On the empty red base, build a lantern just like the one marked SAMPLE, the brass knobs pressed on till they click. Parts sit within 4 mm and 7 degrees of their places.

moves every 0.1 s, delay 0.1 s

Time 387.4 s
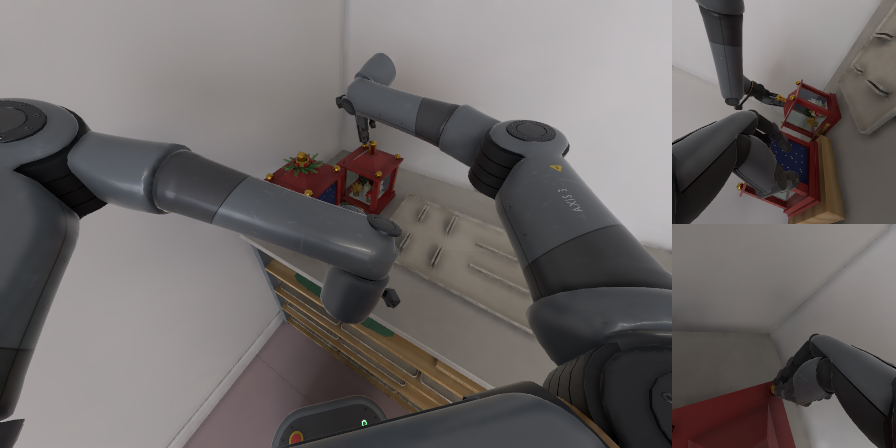C546 R519580429514599502490500599000t516540624i524550625m506551625r487540566e560540325 L500591337468576556466546418017t517477624i525431625m506456575r487460567e426527302

hold
Ri500501500
Rt501503499m500499500
hold
hold
Rr500500499
hold
hold
hold
hold
Rt500503499
hold
Ri500502500
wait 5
Ri500502500
Ri500502500
Ri500502500
Ri500502500
Ri500502500
Ri500502500
Ri500502500
Ri500502500
Ri500502500
Ri500502500
Ri500502500
Ri500502500
Ri500502500
Ri500502500
Ri500502500
Ri500502500
Ri500502500
Ri500502500
Ri500502500
Ri500502500
Ri500502500
Ri500502500
Ri500502500
Ri500502500
Ri500502500
Ri500502500
Ri500502500
Ri500502500
Ri500502500
Ri500502500
Ri500502500
Ri500502500
Ri500502500
Ri500502500
Ri500502500
Rt500502499i500502500
Ri500502500
Rt500503499i500502500m500500499
Ri500502500m500499499
Rt501504499i500502500r500501499
Ri500501500r500501498
hold
hold
Ri500502500r500500499
Ri500502500
Ri500502500
Ri500502500
Ri500502500
Ri500502500
Ri500502500
Ri500502500
Ri500502500
Rt500503499i500502500
Ri500502500
Ri500502500
Ri500502500
Ri500502500
Ri500502500
Ri500502500
Ri500502500
Ri500502500
Ri500502500
Ri500502500
Ri500502500
Ri500502500
Ri500502500
Ri500502500
Ri500502500
Ri500502500
Ri500502500
Ri500502500
R501490499t500500499i501507501m500502500
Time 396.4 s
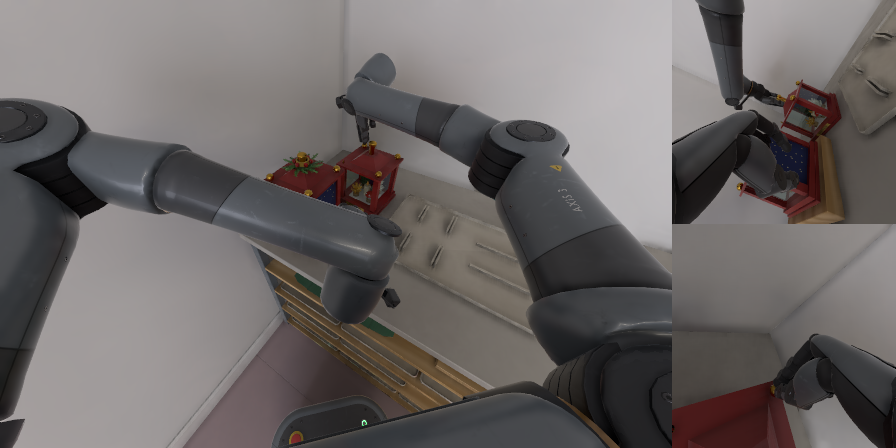C546 R519580429514599502490500599000t515540623i524550625m506550624r487541563e560540325 L500592337468576556466546418017t517477624i525431625m506456575r487460567e426527302

R504478498500501500500t500491500i501514501m500511501r500500502
R518476492500502500500t500482500i502517500m500516500r500499503e519485494
R536485484500503500500t500482500i502519500m500518500r500499503
R549495479500505500500t501488500i501513499m500512500
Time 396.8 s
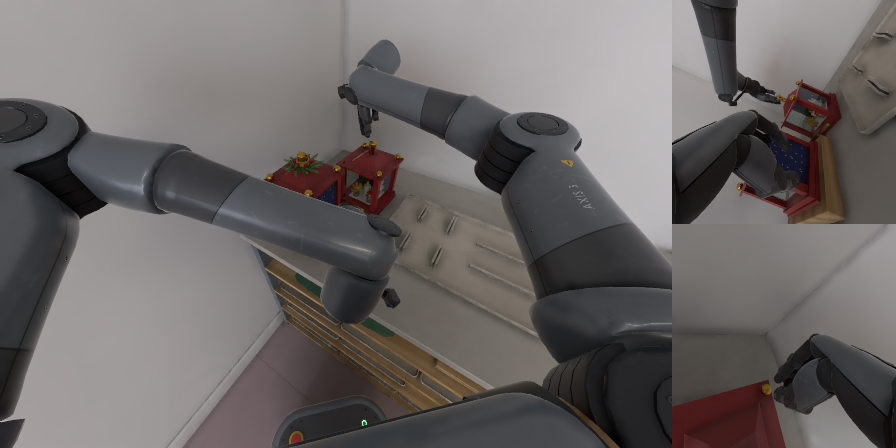C546 R523574428514599502491500600010t515533623i525560626m506559624r487541565e564536324 L500592337468576556466546418017t517477624i525431625m506456575r487460567e426527302

R553503478500505500500r500500501
R552506478499505500500t501499500i500501499
R550507478499505500500
R550507477499505500500t500501500
